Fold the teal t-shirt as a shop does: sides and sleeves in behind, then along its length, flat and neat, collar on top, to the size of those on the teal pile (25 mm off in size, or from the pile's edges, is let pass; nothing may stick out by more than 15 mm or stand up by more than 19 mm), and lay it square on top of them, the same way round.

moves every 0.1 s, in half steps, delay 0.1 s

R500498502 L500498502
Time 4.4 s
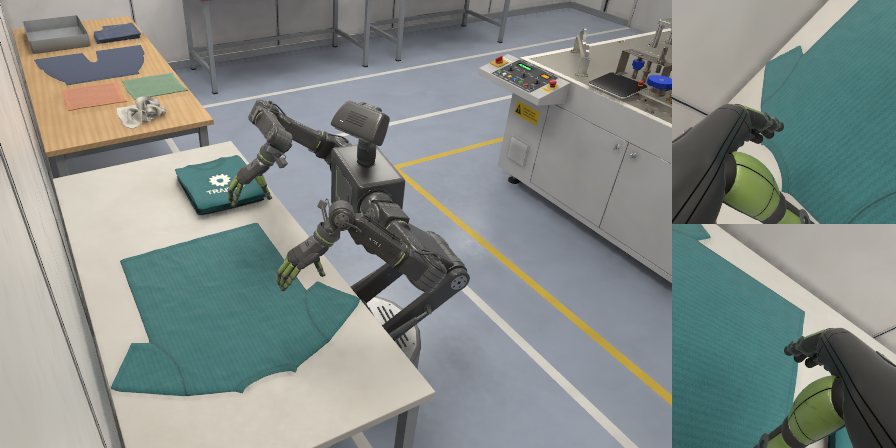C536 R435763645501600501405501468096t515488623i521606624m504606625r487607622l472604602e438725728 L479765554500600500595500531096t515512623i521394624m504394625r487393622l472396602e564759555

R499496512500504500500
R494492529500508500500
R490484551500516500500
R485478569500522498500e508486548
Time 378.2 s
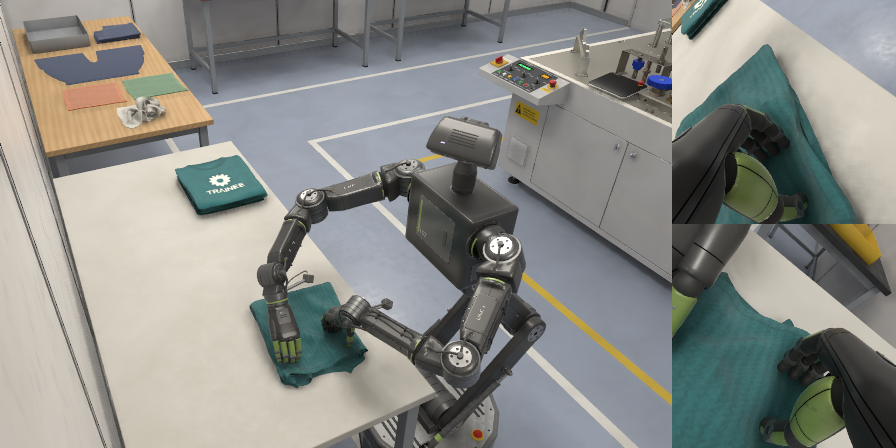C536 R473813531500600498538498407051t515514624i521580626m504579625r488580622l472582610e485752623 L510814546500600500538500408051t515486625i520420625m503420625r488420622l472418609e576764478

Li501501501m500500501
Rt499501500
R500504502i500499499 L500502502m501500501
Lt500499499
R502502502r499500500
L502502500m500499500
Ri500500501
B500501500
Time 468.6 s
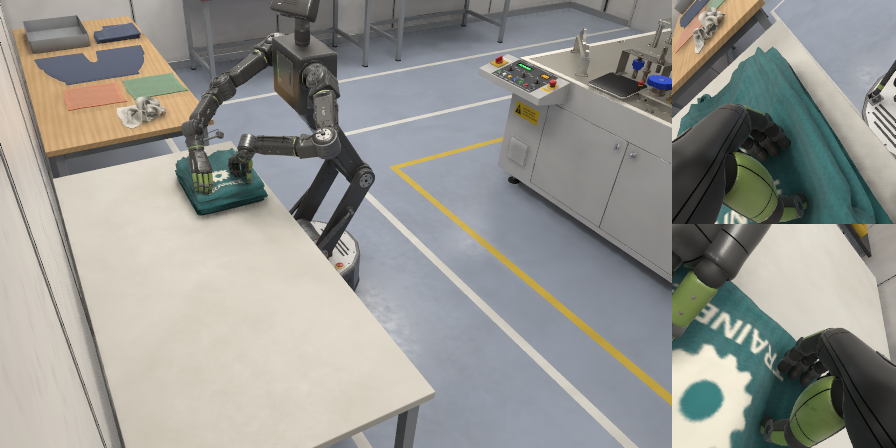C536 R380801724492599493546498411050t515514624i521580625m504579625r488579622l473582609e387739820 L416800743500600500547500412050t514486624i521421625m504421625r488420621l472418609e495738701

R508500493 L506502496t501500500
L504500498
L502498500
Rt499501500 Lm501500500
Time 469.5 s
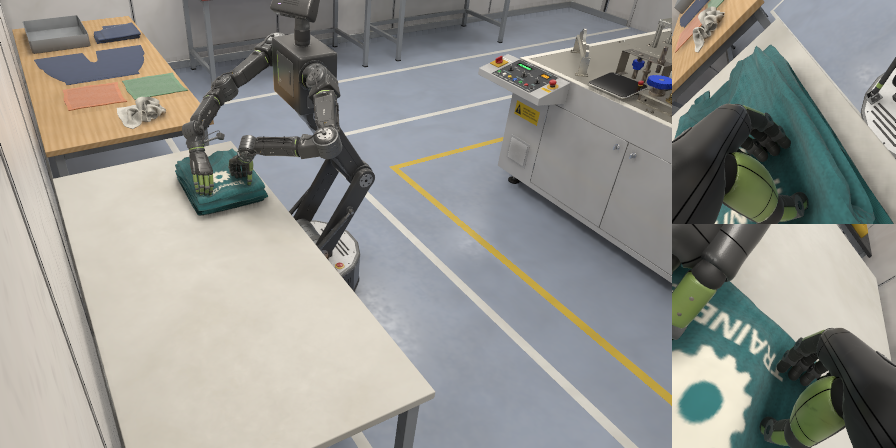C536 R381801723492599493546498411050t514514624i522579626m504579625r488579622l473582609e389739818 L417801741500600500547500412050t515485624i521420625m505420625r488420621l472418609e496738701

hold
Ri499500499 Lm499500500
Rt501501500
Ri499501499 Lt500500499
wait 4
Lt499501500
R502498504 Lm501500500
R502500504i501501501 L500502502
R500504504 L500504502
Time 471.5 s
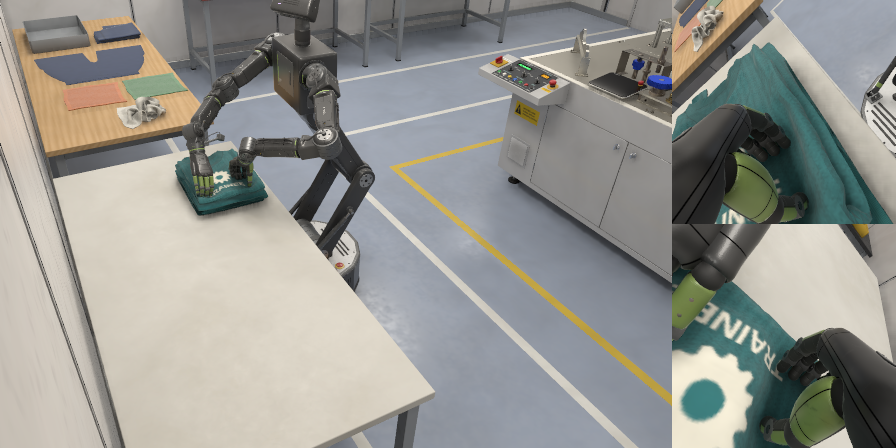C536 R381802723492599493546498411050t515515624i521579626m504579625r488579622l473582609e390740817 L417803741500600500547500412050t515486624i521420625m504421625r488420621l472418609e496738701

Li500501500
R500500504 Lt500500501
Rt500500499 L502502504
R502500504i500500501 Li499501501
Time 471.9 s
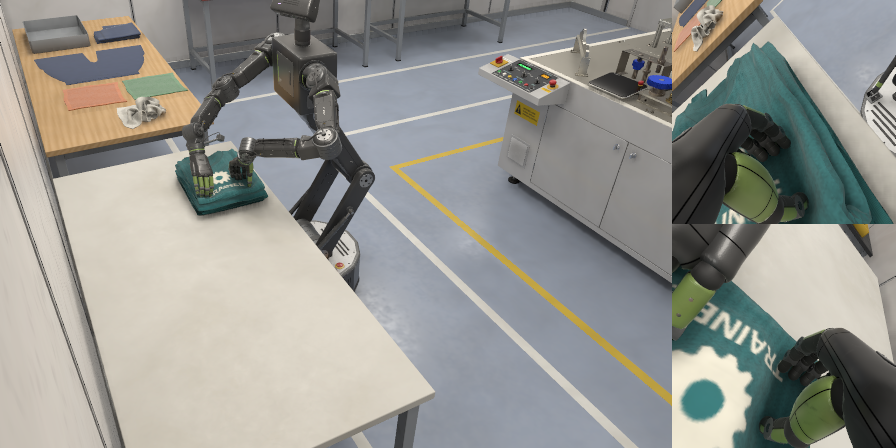C536 R381803723492599493546498411050t515515625i521580625m504579625r488579622l473582609e391740817 L416803741500600500547500412050t515486624i521421625m504421625r488420621l472418609e495739701

R502502504
L500500502
L500502502
R500500502 Lm501500500
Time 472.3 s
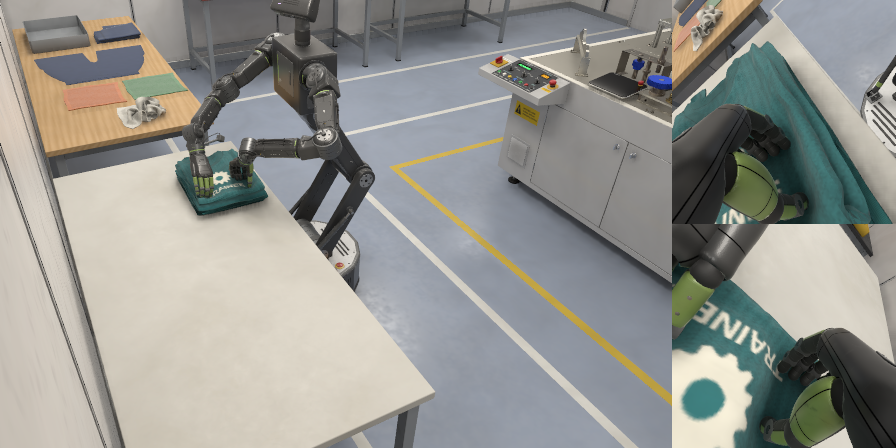C536 R381803723492599493546498411050t515514624i521579626m504579625r488579622l473582609e391740817 L417803741500600500547500412050t515485625i520421626m504421625r488421621l472418609e495739701

Ri501501500 Lt500501499i501500499
R502500504 Lr500499500
Lt501501499i501499499
hold
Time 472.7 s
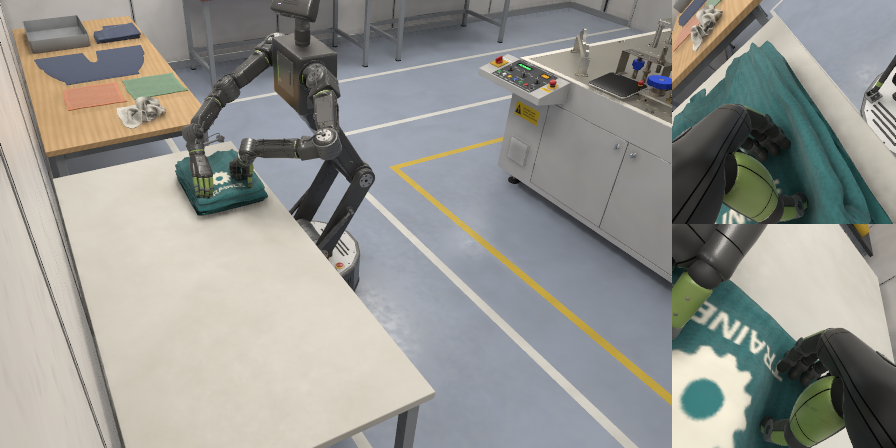C536 R381803722492599493546498411050t515514624i521579626m504579625r488579622l473582609e391740817 L416804741500600500547500412050t515486624i521421625m504421625r488420621l472418609e495739701

Lm500500501
hold
Lt500500501
Lm499500500
Ri499501499
Rt500499500
Li500500501
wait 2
Ri500500501
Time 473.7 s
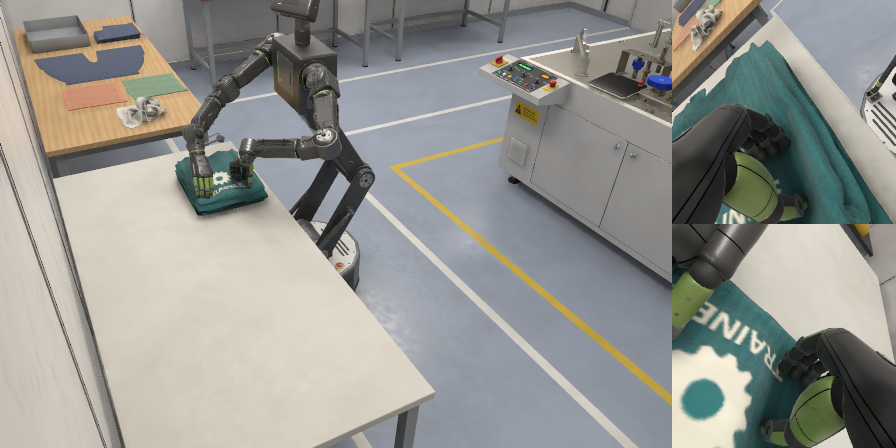C536 R381804722492599493546498411050t515514624i521580625m504579625r488579622l473582609e391740817 L417804741500600500547500412050t515486625i521421626m504421626r488420621l472418609e495739701

Li499500500m500500499
hold
Lt501500499
Ri501500500
Rt500500501 Li500500499m501499500
Lt501501500
Ri500501500 Li501500499
Li501500500
Lm500500501
Rt500500499
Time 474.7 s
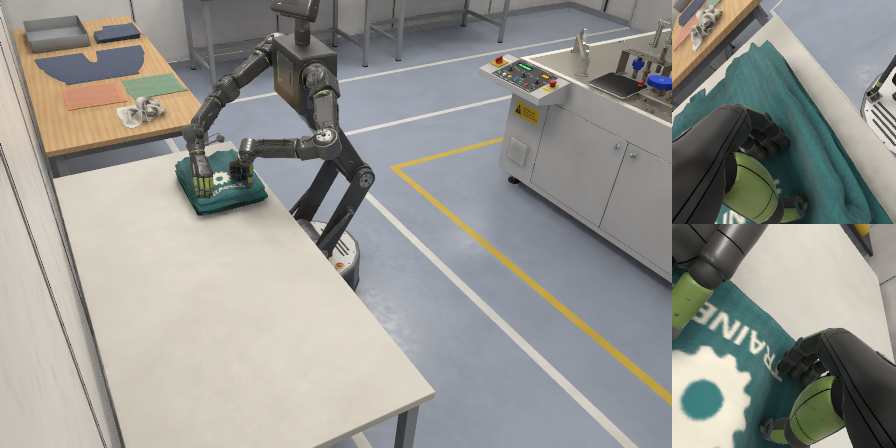C536 R381804722492599493546498411050t515514625i521579625m504579625r488579622l473582609e391740817 L416804741500600500547500412050t515486624i521421625m505420625r488420621l472418609e495739701

Lt500500501
hold
Lm499500500
hold
Ri499501500
hold
Li500500501
Ri500501500
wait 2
Li499500500
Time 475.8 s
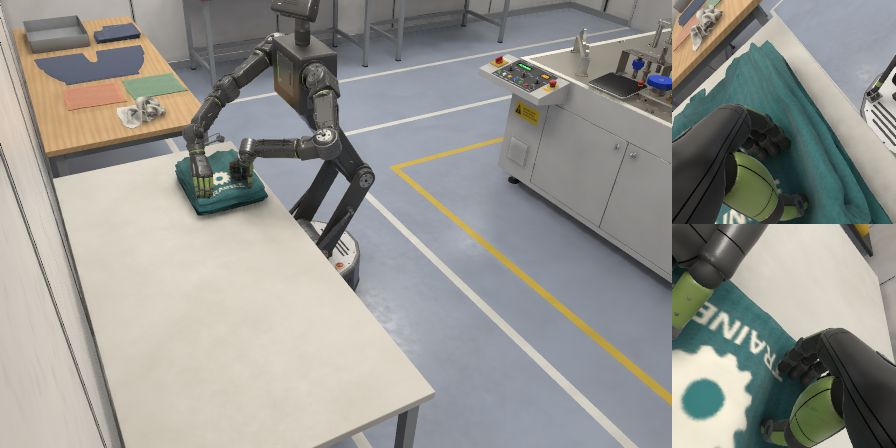C536 R381804722492599493546498411050t515514624i521579625m504579625r488579622l473582609e391740817 L416804741500600500547500412050t515486625i521421626m504421625r488420621l472418609e495739701

hold
Rt500500501 Lt500501499
Li500500499
Ri501501500 Lm501500500
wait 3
Rt500500499
hold
R504498500 L502500498t501500501
R506498498i499500500 L504500496m499499500
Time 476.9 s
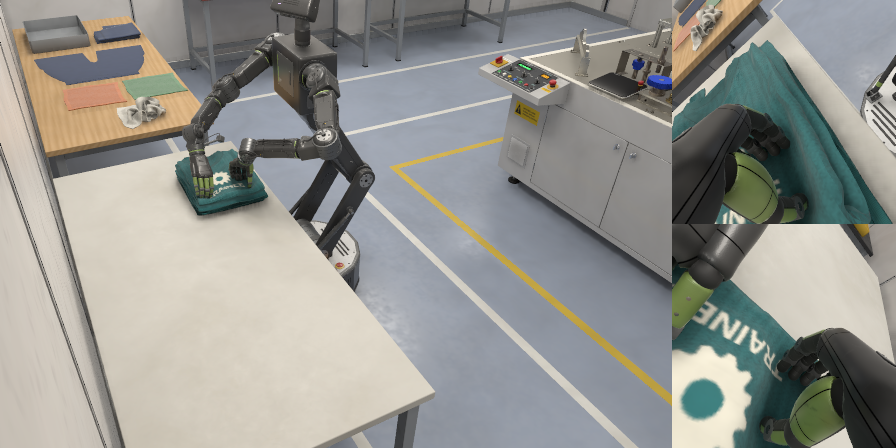C536 R381804722492599493546498411050t515514624i522580625m504579625r488579622l473582609e391740817 L416804741500600500547500412050t515486624i520421625m504421625r488420621l472418609e495739701

R506496498 L506498496
R504498498 L506498496
R504498500
Li501500501m500501500
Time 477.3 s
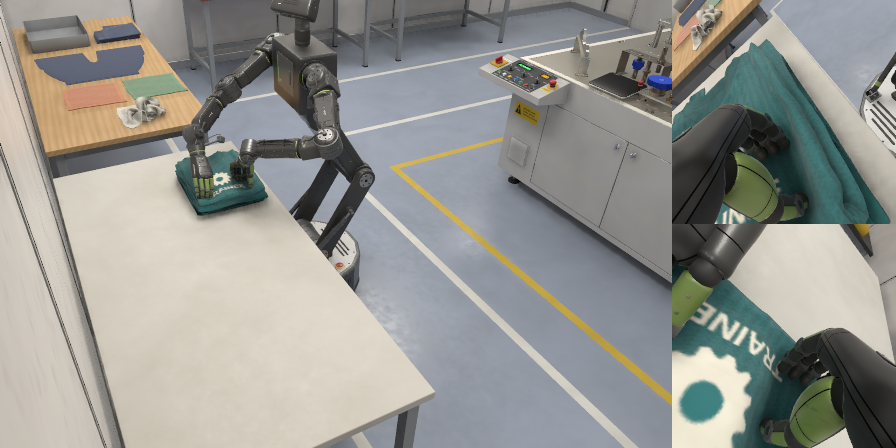C536 R382804721492599493546498411050t515514624i521579625m504579625r488579622l473582609e393739815 L417804740500600500547500412050t515485625i520421625m504420625r488420621l472418609e496738701

Lt500501500
hold
Ri501501500
hold
Rt500501500
Ri500502500 Lm501501500
Rt500502501
Li500501499
Lt500502499m500501499
R502494504 L500496502
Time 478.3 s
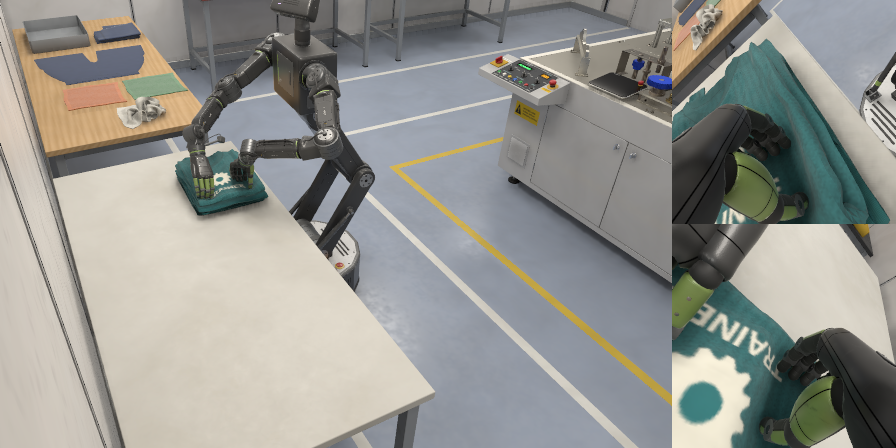C536 R382804721492599493546498411050t515514625i521580625m504579625r488579622l473582609e393739815 L417804740500600500547500412050t515485625i521421626m504421625r488420621l472418609e496738701

R502480504 L500480502
R500462504 L502460502500502500500
R499438508t500501499i500500501 L502438502498502502500t500500501m500499501
R497420514496498502500t500499499i500499500 L502422504496500504500t500499501i500499501
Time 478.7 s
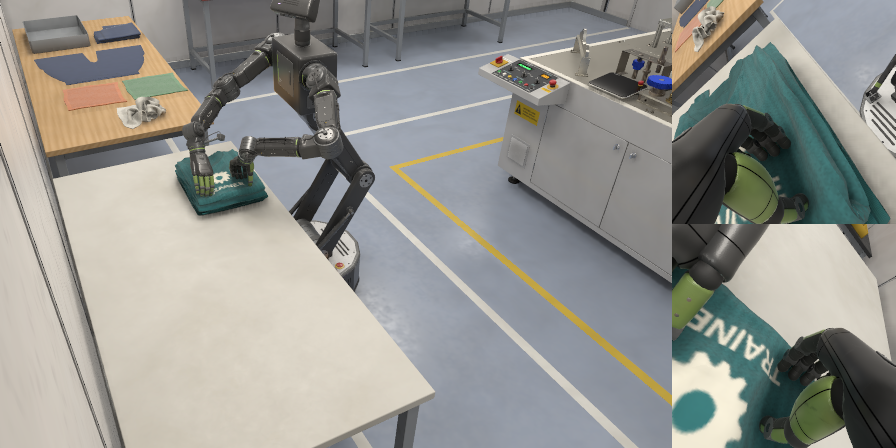C536 R382800721492599493546498411050t515515625i521580625m504579625r488579622l473582609e391738816 L417800740500600500546500411051t515487624i521421625m504422624r488420621l472418609e497737701

R492418527490498505500e439462547 L504420504495500508500
R487428539486498505500e435464565 L506426502493500513500
R480440556484498505500e436476581 L508438499493500515500
R475452568484496505500e445494588 L512448495493500515500
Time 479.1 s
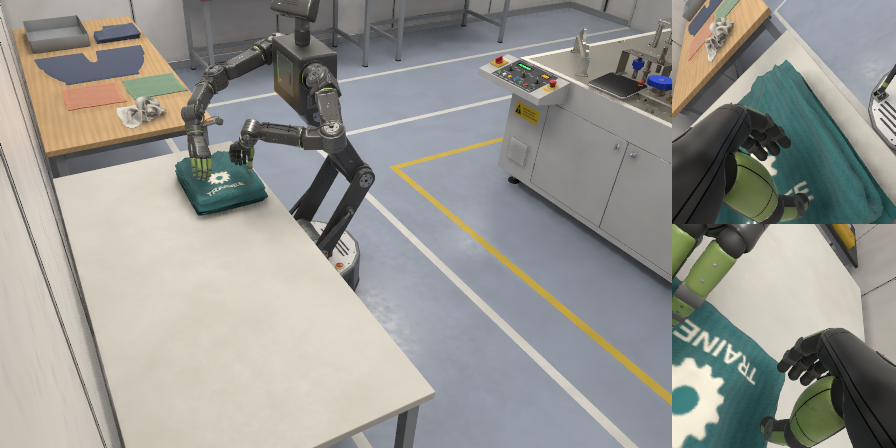C536 R379784725489599487547494412050t515514624i521579625m504579625r488579622l473582609e378730827 L418783739494600496546500411051t515486625i521420626m504420625r488420621l472418609e501730700

R472458574484496505500e453498590 L513454491493500515500
R472464576486498505500e461498591 L515458491493500513500
R470466577486498505500e471508588 L515458491493500513500
R470470577486496503500 L513458491495500512500
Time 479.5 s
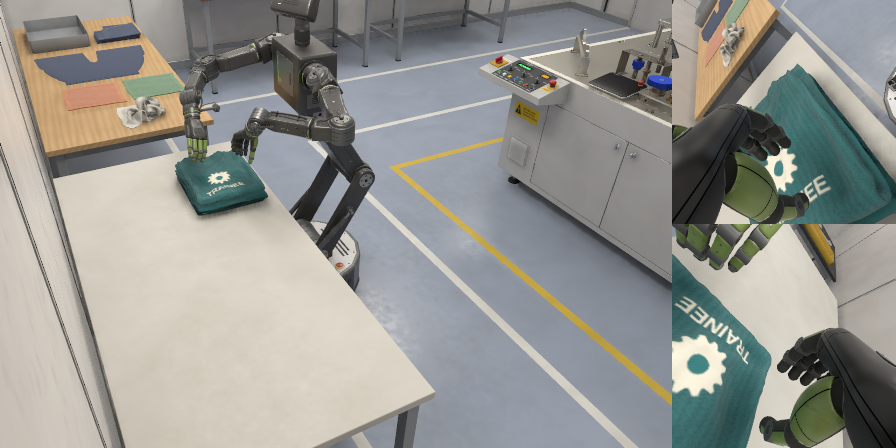C536 R373774740485596476549486414050t515514624i521579625m504579625r488579622l473582609e366729848 L420773737483598491546500411051t515486625i521420626m504420625r488420621l472418609e509724700

R470472579488496505500 L513458491495500512500
R468476581486498505500 L513458491493500513500
R468478581486498505500 L515456491493502513500
R468480581486500505500 L515456491493502515500
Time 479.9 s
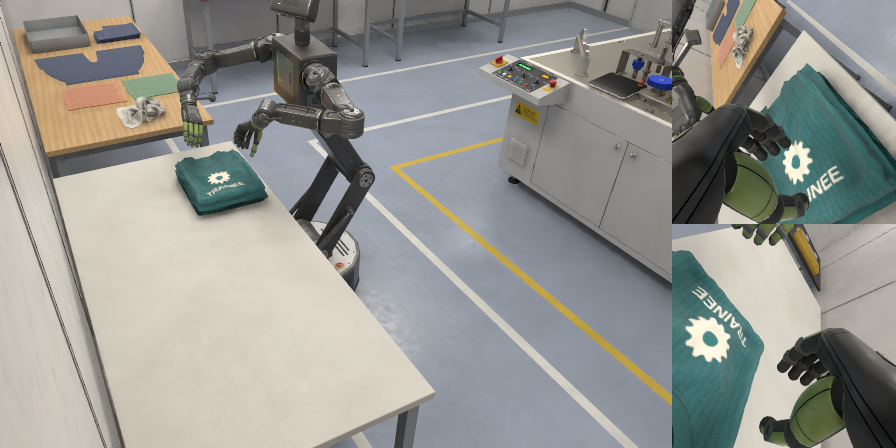C536 R365768757482592465552479417050t515514624i521579625m504579625r488579622l473582609e362731868 L422764734473595486547500411051t515486625i521420626m504420625r488420621l472418609e516718702

R468482581486500505500 L515458489491500515500
R468484581486500505500 L515458491491500515500
R468484581486500507500 L515458491493500515500
R468486581486500507500 L515460491493500515500
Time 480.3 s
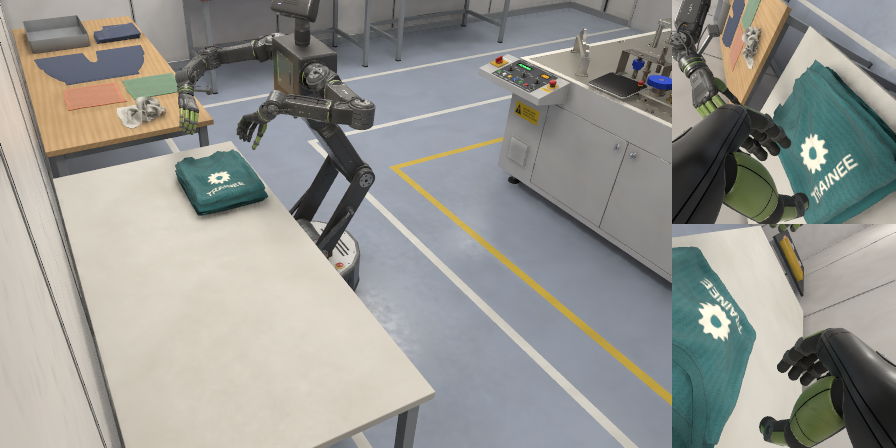C536 R357764774479587455553472420050t515514624i521579625m504579625r488579622l473582609e363733888 L425755731463591480546500411051t515486625i521420626m504420625r488420621l472418609e525712706

R468490583486500505500 L513460489493500515500
R470492581486500505500 L513462489493500515500
R475494564490500505500 L511468491495500510500
R483498545492500503500 L510478495494500506500
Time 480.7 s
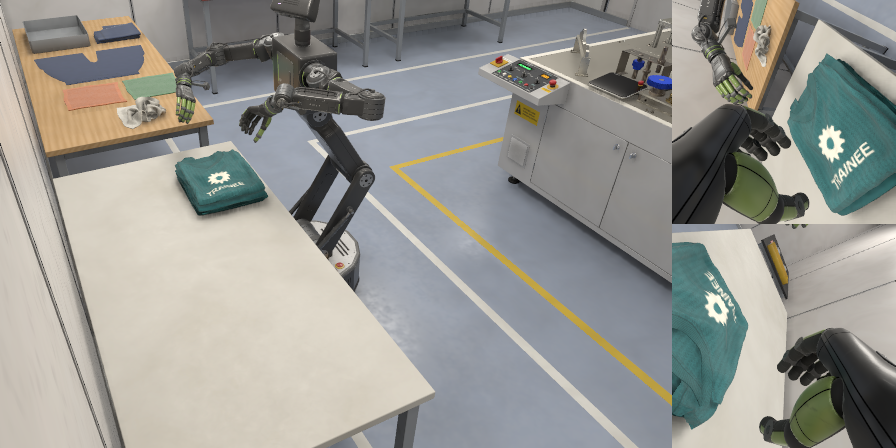C536 R350762791475580446554465423050t515514624i521579625m504579625r488579622l473582609e370735905 L428746728453585476546500411051t515486625i521420626m504420625r488420621l472418609e533706711

R492500523 L506488496496500504500
R497500508
hold
hold
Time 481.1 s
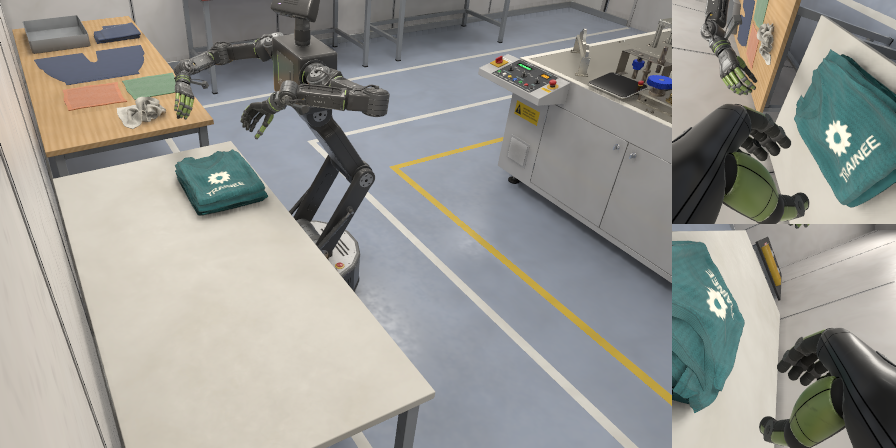C536 R347762797474578443554463425050t515514624i521579625m504579625r488579622l473582609e372736910 L429743727450583474546500411051t515486625i521420626m504420625r488420621l472418609e535705713

hold
R502498502500500502500
R504498498502500500500 L497502510500500498500
R505502492504500498500 L490510521502500496500
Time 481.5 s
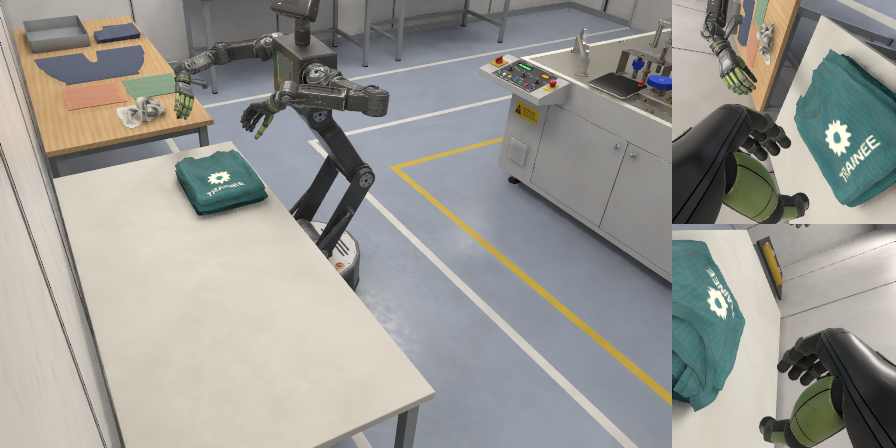C536 R347762797474578444554464424050t515514624i521579625m504579625r488579622l473582609e372736910 L429743727450583474546499411051t515486625i521420626m504420625r488420621l472418609e535705713

R507508481506500498500 L482520531503500492500
R508514473510500497500 L473530544503498488500
R510514467510498495500 L468536553503498486500
R510516467510498495500 L466536555503500488500
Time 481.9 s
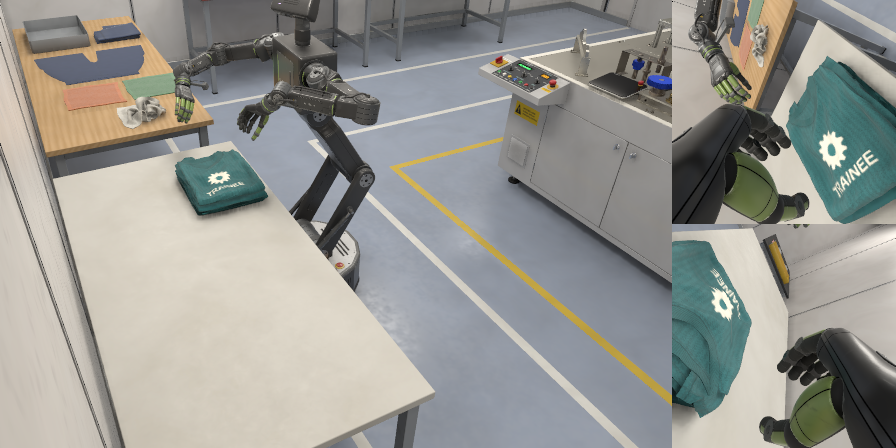C536 R349764792476582448554467423050t515514624i521579625m504579625r488579622l473582609e370736906 L424749735457587476546498411051t515486625i521420626m504420625r488420621l472418609e527710707

R512518467512500495500 L468536555505500488500
R512518467512500495500 L470538556505498486500e414550476
R512518467512500495500 L470538556503498486500
R512520469512500495500 L468538555503500488500
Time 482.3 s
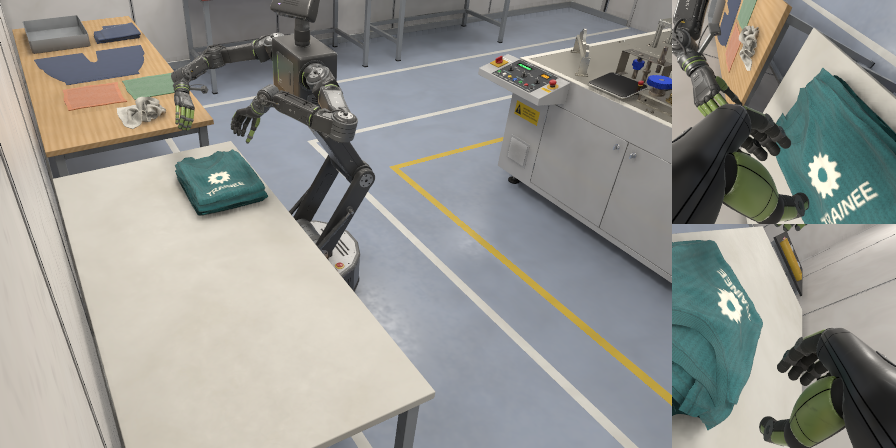C536 R351769784479587455553472420050t515514624i521579625m504579625r488579622l473582609e366736897 L417758747467592479546496412051t515486625i521420626m504421625r488420621l472418609e509722700

R512518467512500495500 L468540553507500487500
R511522465514502495500 L470542552507500487500
R511522465514504495500 L470542552507500489500
R511524465514502495500 L470542552509500489500
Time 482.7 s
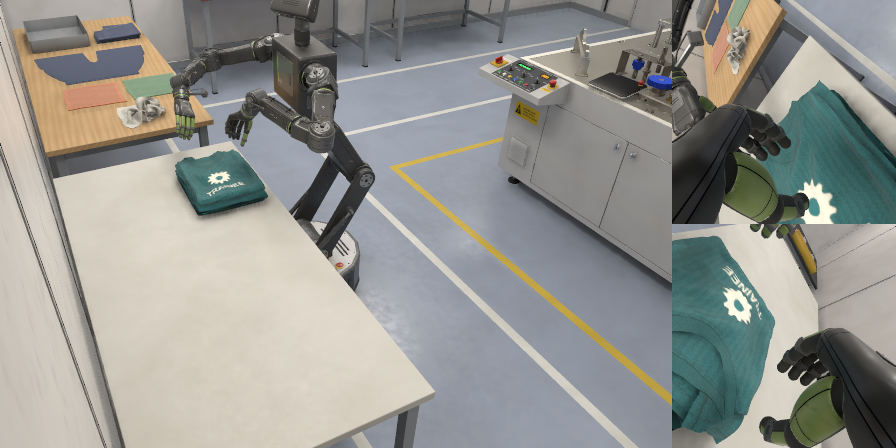C536 R354774777483592465552478417050t515514624i521579625m504579625r488579622l473582609e364735887 L410768759476596483546496411051t515486625i521420626m504420625r488420621l472418609e490732699

R511524465514502495500 L468542551509498489500
R511522465514504495500 L468542551507498491500
R511526465516504495500 L470544550509500489500
R511528465516504493500 L472546548511500489500
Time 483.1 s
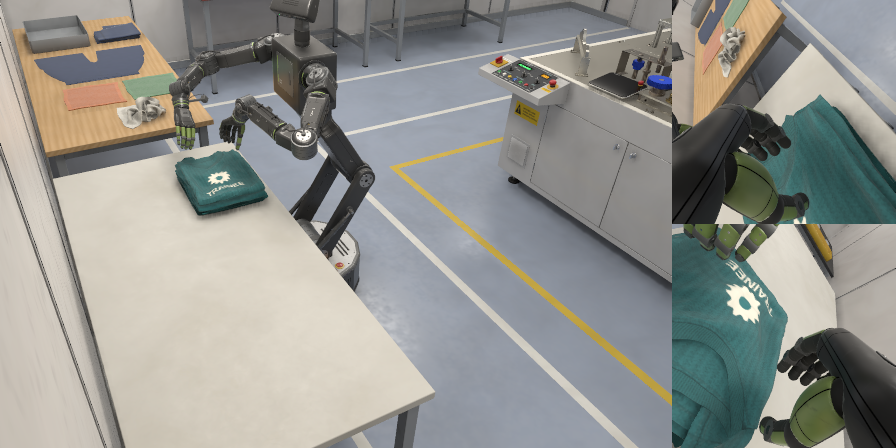C536 R356780769486596476549486414050t515514624i521579625m504579625r488579622l473582609e363735876 L403778770484598489546498411051t515486625i521420626m504420625r488420621l472418609e476740703

R512534467517502493500 L473548544509500489500
R512542469518502495500 L477552542509500489500
R510552473516502495500 L480556534507500491500
R508562479512502497500 L486562525504500494500
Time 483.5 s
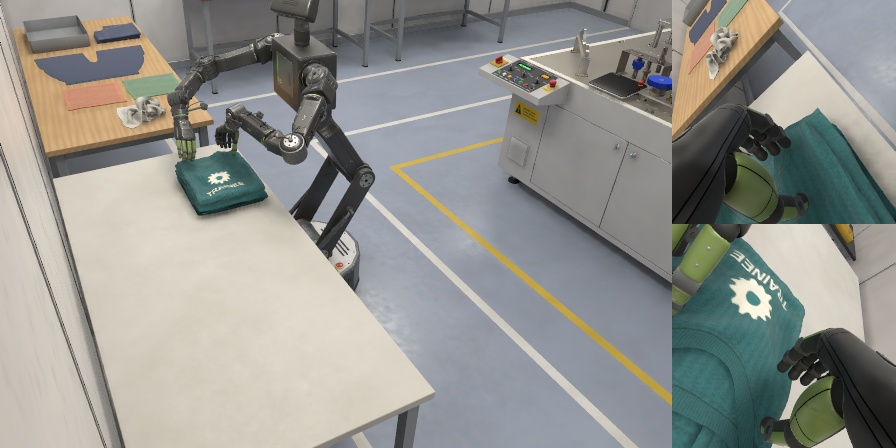C536 R358789762490599489547495412050t515514624i521579625m504579625r488579622l473582609e364735863 L397790779493600497546500411051t515486625i521420626m504420625r488420621l472418609e466749709

R505558490506500498500 L493560517502500496500
R504546496 L497548508
R502528500 L500528504
L502510502
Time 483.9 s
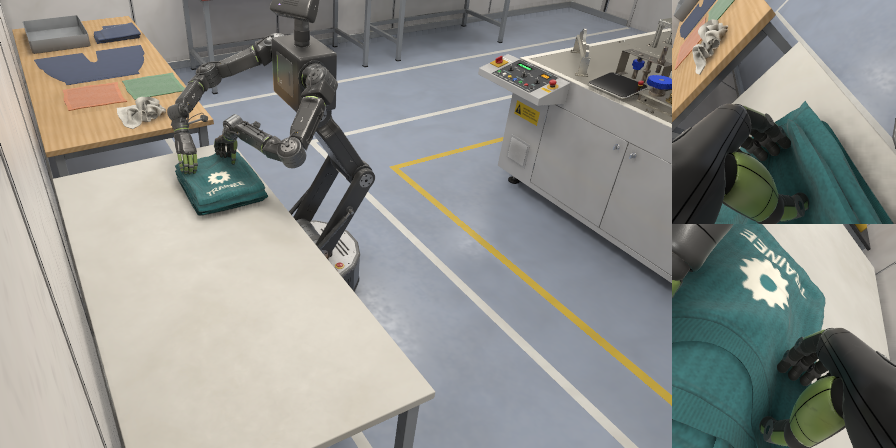C536 R359801760492599494547498412050t515514624i521579625m504579625r488579622l473582609e367740855 L395801782496600498546500411051t515486625i521420626m504420625r488420621l472418609e464755713

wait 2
Li500500499
Lt500499499
hold
R500500504
R500500506t500500501 L500500502
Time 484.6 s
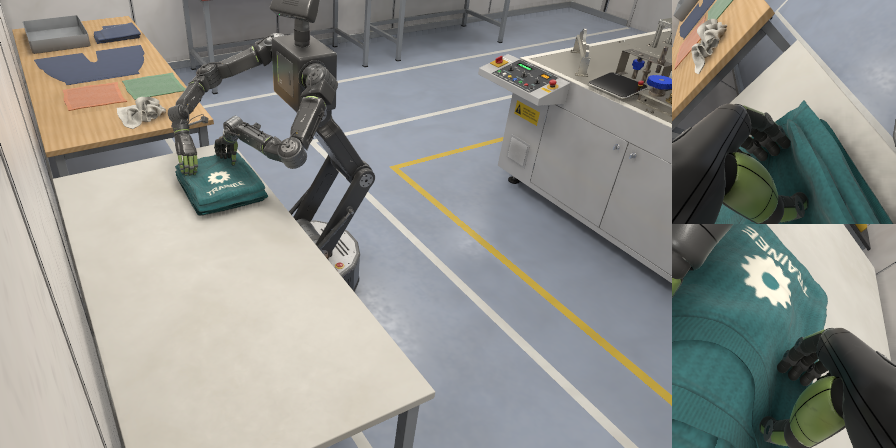C536 R359802760492599493547498412050t515514624i521579625m504579625r488579622l473582609e367741855 L396802782496600498546500411050t515486624i521420625m504421625r488420621l472418609e464755713

R500498506
R499498508i499500501 L500500504
R497498510 Lt500500501
R497500512 L502500506500498500500
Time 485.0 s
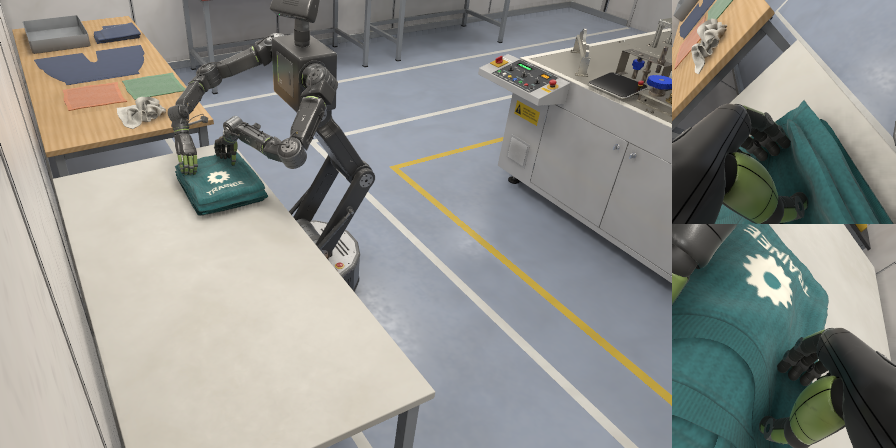C536 R358802761492599493547498412050t515515625i521580626m504579625r488579622l473582609e367741856 L395802782496600498546500411050t515486624i521420625m504421625r488420621l472418609e464755714

R499500510502502500500
R499498510 L502498506t500499500
R497498512500500502500t500499499i501499499 L500498506
R497498512 L501498508
